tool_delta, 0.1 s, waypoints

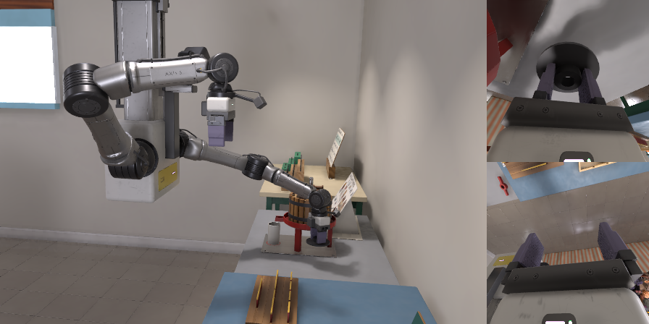R -53 134 1077, 0 100 0, -16 0 -99, 94. L 329 633 1747, 1 100 0, 36 0 -93, 41. Base. Camera 749, 0 18 98, 100 -2 0

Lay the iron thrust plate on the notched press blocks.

R500500501 L503494434500499537490 B500499501
